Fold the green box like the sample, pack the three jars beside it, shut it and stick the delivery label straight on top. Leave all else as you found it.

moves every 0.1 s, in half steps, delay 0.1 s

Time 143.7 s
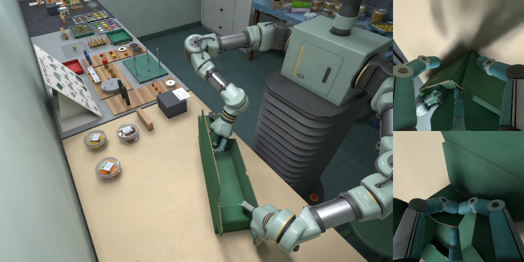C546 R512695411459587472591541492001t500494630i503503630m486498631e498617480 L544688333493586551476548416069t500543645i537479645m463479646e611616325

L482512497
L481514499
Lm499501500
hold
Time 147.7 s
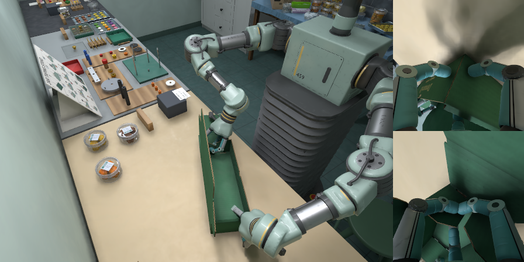C546 R511695411458587473591541491001t500494630i503504630m486497631e498617480 L537696333495586551475548416034t500526632i519489633m477486633e601622332

hold
hold
hold
Lt500496500i498501499m501502500
Lt500494498i496502497m503504499
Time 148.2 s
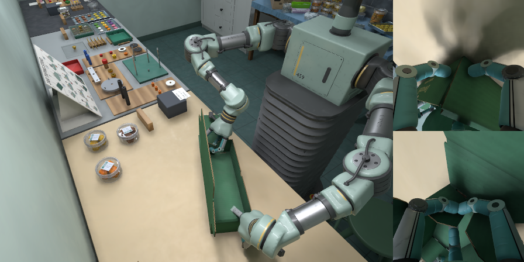C546 R511695411458587473591541491001t500494630i503504630m486497631e498617480 L537696333495586550475548416034t500525632i519489633m477486633e600623332

L500504510t500495499m503503499
L501504508t500495499i496503497
L503504507t500495499i495504497
L504504505503504500500t500494499i495504496m502502500
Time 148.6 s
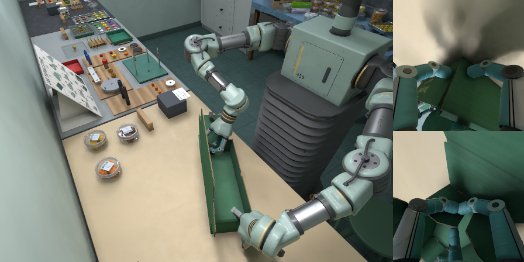C546 R511695411458587473591541491001t500494630i503504630m486497631e498617480 L537697332495586550475548416031t500524631i518489631m479487632e600623332

L503506502i494505495m503503499
L503506502t500494498i494506495
L503506502500502500500i493506495m503503499
L504506501t500494498i492507494m504503499
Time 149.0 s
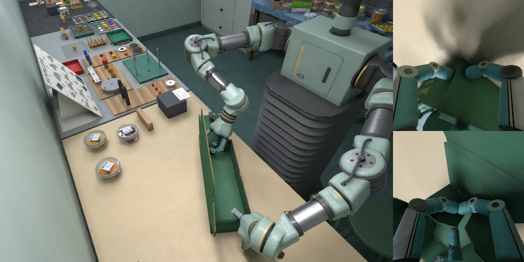C546 R511695411459587473591541492001t500494630i503504630m486497631e498617480 L537697332496586551474548417026t500521630i516491630m480488632e599624333

L504506498
L502506497502502501500t500493498i491508493m505504498
L502506497i491508493m506504498
Lt500494498i490508492m507505497
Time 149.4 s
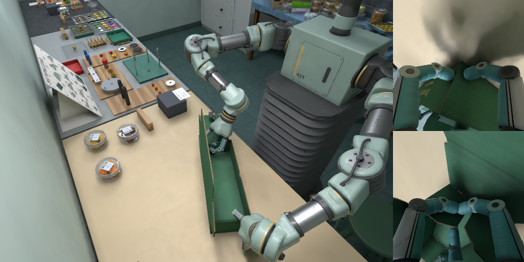C546 R511695411459587473591541492001t500494630i503504630m486497631e498617480 L537698331496586551473548417022t500518629i514492629m481489633e599625333

Lt500494498i489509491m508505497
hold
hold
hold
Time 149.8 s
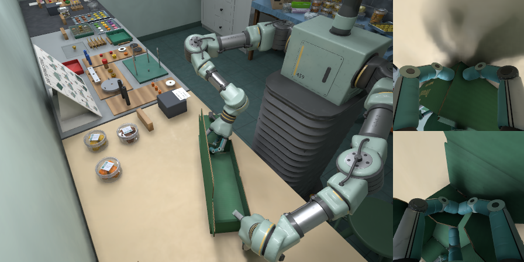C546 R511695411459587473591541492001t500494630i503504630m486497631e498617480 L537698331496586551472548417020t500517629i514492628m482488633e598625334

L502504501t500493497i487509489m508507496
L503508500i486510488m509508496
L503510500t500492496i486510487m509508495
L504512498i485511486m509508495
L502514497t500492496i485511485m510508495
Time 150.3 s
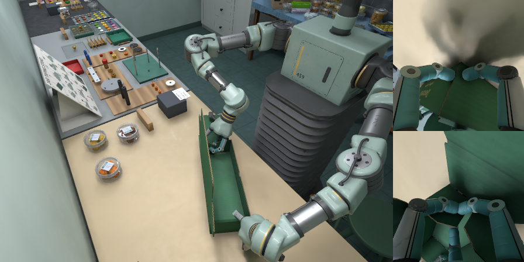C546 R511695411459587473591541492001t500494630i503504630m486497631e498617480 L537698331495586551472548417019t500516629i513493628m483489633e598626334

L503516495
Lt500492496i486508492m517511485
hold
Lt500492496i485509491m517512485
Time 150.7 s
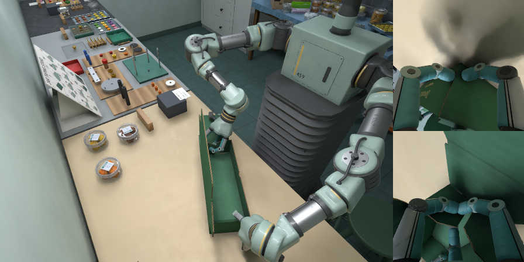C546 R512695411459587472591541492001t500494630i503504630m486497631e498617480 L537698330495586550471547417017t500515628i513492628m484489632e597626335

Lt500491495i484509489
hold
Li483510488m516512485
L506514499
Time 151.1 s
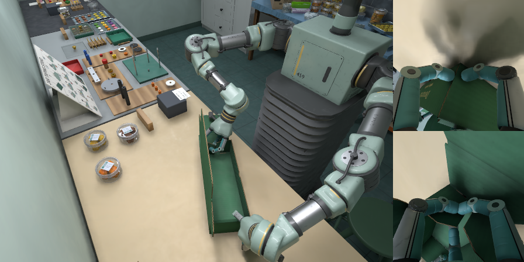C546 R512695411459587472591541492001t500494630i503504630m486497631e498617480 L537699330496587550471547416016t500514628i513492628m485488631e597626335

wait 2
L506518499
L506522499
L506526499
L506530499
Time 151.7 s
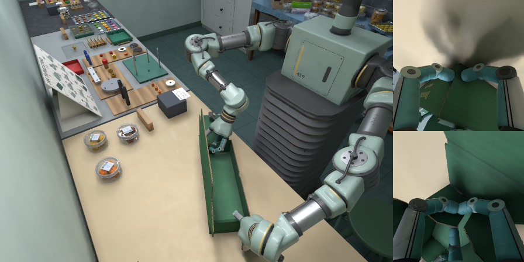C546 R512695411459587472591541492001t500494630i503504630m486497631e498617480 L537699330496587550471546416016t500514628i513492628m486488630e596626335

hold
hold
L506528499505496496500
hold
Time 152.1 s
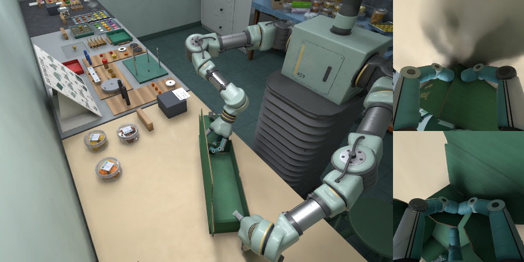C546 R512695411459587472591541492001t500494630i503503630m486497631e498617480 L537699330495587549471546416015t500513628i513491628m487488629e596627336

L507528500
hold
hold
hold
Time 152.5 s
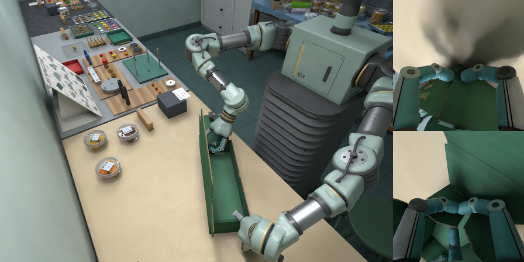C546 R512695411459587472591541492001t500494630i503504630m486497631e498617480 L537699330495587549471545416015t500513627i513491628m487488628e596626335

L507532500
L507536500
L507538500
L507542500
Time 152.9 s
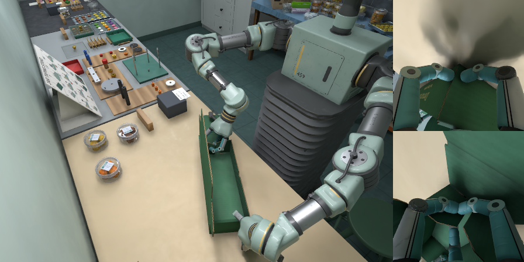C546 R512695411459587472591541492001t500494630i503503630m486497631e498618480 L537699330495587548470545416015t500513627i513491629m488488628e596627336

hold
hold
hold
Lt500493497i482512487m513514489
hold
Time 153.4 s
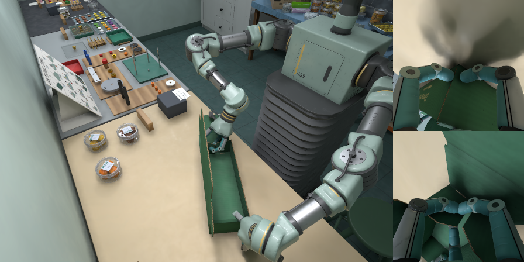C546 R512695411458587472591541492001t500494630i503503630m486497631e498618480 L537699330494588548470544415015t500512626i513491628m488487627e596627336

hold
L512544504
L515548506
hold
hold
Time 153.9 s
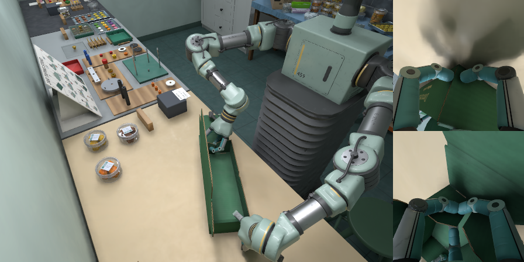C546 R512695411459587472591541492001t500494630i503503630m486497631e498618480 L537699330494588548470544415014t500512626i513491628m488487627e597627335

hold
hold
L518552505
L521556505
L523556506
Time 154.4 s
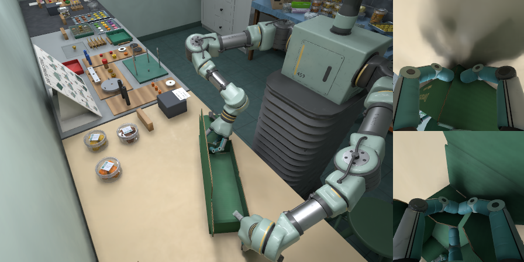C546 R512695411459587472591541492001t500494630i503504630m486497631e498618480 L537700330494588548470544415014t500512626i513491628m488488627e597626335

L521556505
Li483511489m513513490
hold
hold
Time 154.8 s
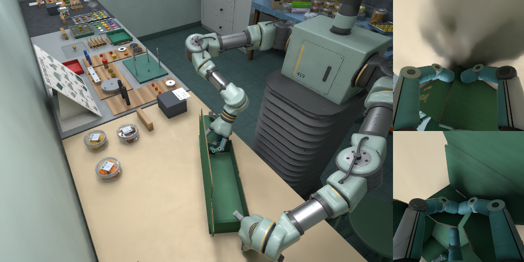C546 R512695411459587472591541492001t500494630i503504630m486497631e498618480 L537700330494588548470544415014t500513625i512491627m488488627e598626334

L518548503507498493500
L513538502503498495500
R498514499 L510530500501498496500
L506522499500498497500
L502514497498498499500
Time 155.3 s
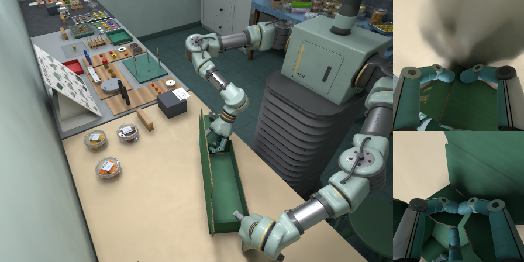C546 R512695411459587472591541492001t500494630i503504630m486497631e498617480 L537700330494589546470542414013t500512626i511491627m487489627e599625333

L500506497497498500500
Ri483488482 L500506497
hold
hold
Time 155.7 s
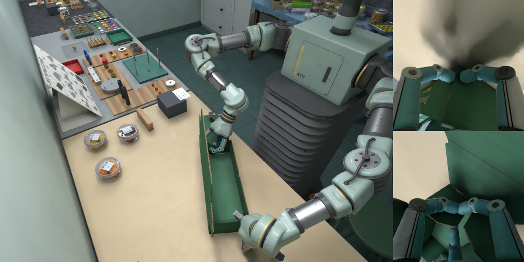C546 R512695411459587473591541492001t500494630i503504630m486497631e498617480 L537699330494590543470540413012t500512626i511492628m487489628e600624332

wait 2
L503514500
L506520499
L506526499
L508532499
L510538500
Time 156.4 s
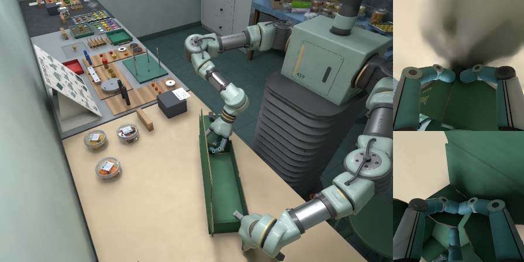C546 R512695411459587472591541492001t500494630i503504630m486497631e498617480 L537700330493590543470540413012t500512626i511492628m487489628e601624332

L512542501
L510542500
L510542500
hold
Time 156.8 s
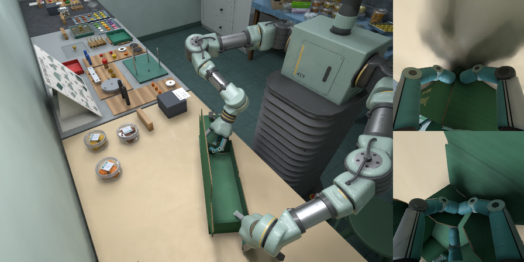C546 R512695411459587472591541492001t500494630i503504630m486497631e498617480 L537700330493590543469539413012t500511625i510491627m487489628e601624332

hold
R497510500
R497508500
R496504499
R494500498
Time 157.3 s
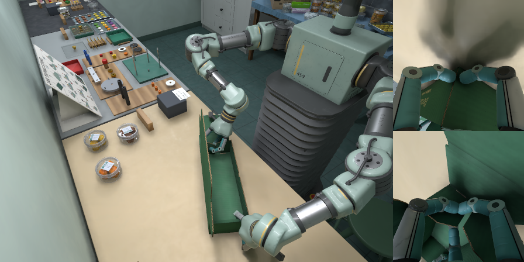C546 R512695411459587473591541492001t500494630i503504630m486497631e498617480 L537700330492590542469538413011t500511624i511493627m488489628e601624331

R493498500 L513542499
R491494499 L513544499
L514548500
L514550500
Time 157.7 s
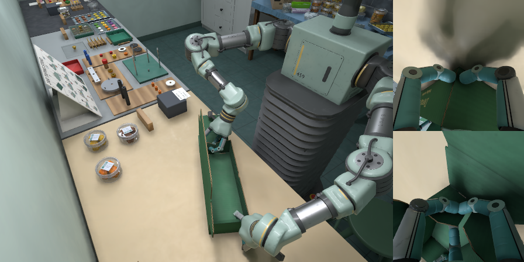C546 R511694411459587473591540492001t500494631i503504631m486498632e498617480 L537700330492590542469538413011t500511624i511492627m488489627e602624331

hold
Rt500513489
hold
hold
Lt500495500i508495501
